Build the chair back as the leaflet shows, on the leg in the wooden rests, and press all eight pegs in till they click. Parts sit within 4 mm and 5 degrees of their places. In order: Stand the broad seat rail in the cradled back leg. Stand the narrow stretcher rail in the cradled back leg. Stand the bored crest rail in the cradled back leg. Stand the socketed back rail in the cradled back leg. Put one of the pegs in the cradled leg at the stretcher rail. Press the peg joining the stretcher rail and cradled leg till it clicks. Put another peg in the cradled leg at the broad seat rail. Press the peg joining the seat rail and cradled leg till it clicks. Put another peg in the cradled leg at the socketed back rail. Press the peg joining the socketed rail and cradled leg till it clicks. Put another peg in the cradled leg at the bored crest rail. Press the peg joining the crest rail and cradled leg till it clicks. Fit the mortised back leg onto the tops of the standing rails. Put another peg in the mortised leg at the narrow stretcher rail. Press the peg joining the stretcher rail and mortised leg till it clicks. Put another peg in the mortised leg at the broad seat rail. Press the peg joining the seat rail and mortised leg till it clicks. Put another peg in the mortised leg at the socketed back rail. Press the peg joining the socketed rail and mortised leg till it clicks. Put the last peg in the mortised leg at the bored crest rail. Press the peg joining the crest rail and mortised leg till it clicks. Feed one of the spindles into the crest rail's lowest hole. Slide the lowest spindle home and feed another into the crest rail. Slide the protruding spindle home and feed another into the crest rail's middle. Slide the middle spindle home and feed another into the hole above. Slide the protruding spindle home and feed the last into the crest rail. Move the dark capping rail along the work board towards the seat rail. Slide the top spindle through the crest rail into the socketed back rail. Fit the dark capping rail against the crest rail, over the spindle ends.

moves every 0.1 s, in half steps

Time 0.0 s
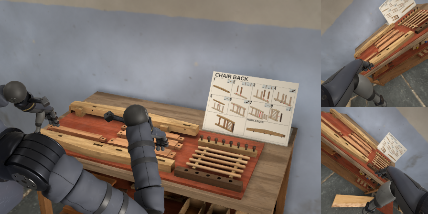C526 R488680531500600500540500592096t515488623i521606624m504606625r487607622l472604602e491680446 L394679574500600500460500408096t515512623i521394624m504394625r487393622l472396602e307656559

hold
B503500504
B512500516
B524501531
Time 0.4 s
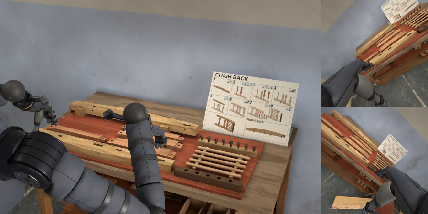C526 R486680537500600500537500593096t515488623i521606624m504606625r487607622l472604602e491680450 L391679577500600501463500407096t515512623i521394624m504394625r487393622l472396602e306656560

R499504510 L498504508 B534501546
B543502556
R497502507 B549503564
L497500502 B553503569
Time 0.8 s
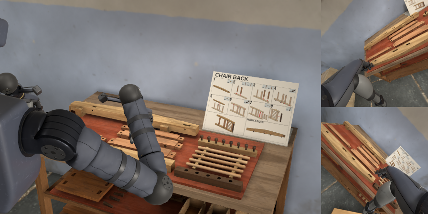C526 R474680576500600500520500598096t515488623i521606624m504606625r487607622l472604602e495680487 L373679599500600500481500402096t515512623i521394624m504394625r487393622l472396602e293656565

B553503569
R498498501 B551503566
B545503560
B538502549
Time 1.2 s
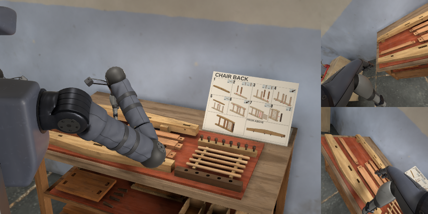C526 R453681615500600499500501600096t515488623i521606624m504606625r487607622l472604602e491680533 L350680617500600500500500400096t515512623i521394624m504394625r487393622l472396602e278656568

B528501536
R502496492 L503496493 B517501521
R504498492 B508501507
R506498491 L506496494 B509500493
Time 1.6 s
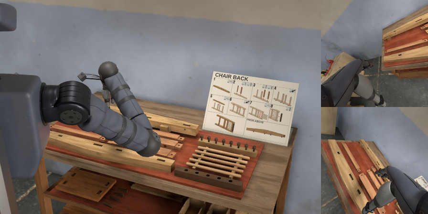C526 R446680625500600499495501600096t515488623i521606624m504606625r487607622l472604602e487680550 L343679622500600500505500400096t515512623i521394624m504394625r487393622l472396602e272656569

R504498495 B518500482
B530500471
R501506512 L501508512 B540499461
L502506511 B549498451
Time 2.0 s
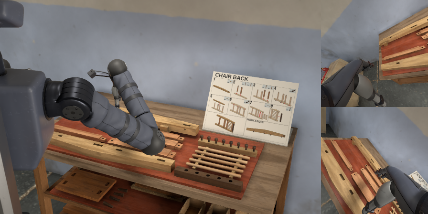C526 R458680632500600500505500600096t515488623i521606624m504606625r487607622l472604602e491680553 L355680639500600500496500400096t515512623i521394624m504394625r487393622l472396602e278656589

R506502501 B556498446
B561497443
B564497440
R501502502 B565497440
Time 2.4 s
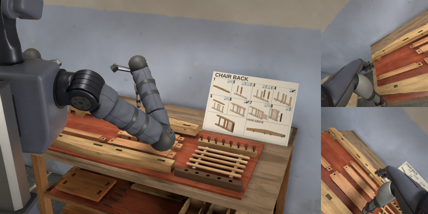C526 R482680643500600500522500598096t515488623i521606624m504606625r487607622l472604602e500680559 L382679668500600500479500402096t515512623i521394624m504394625r487393622l472396602e296656631

B563497441
B558497444
B551497451
B543498459
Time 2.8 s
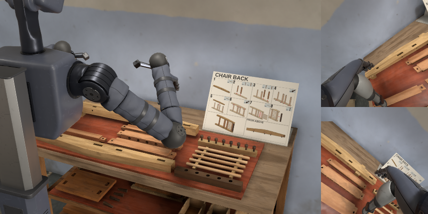C526 R505680649500600500538501593096t515488623i521606624m504606625r487607622l472604602e509680563 L410680690500600500463500407096t515512623i521394624m504394625r487393622l472396602e321656669

B534498469
B523499479
R496498498 B511499491
R493496497 L494496494
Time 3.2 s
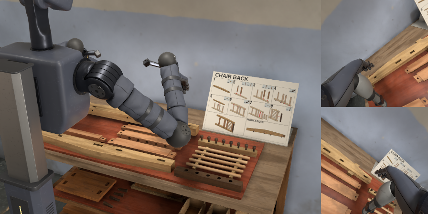C526 R513681651499600499542501591096t515488623i521606624m504606625r487607622l472604602e513680565 L421680697500600500458499409096t515512623i521394624m504394625r487393622l472396602e333656683

hold
L496498498
hold
hold
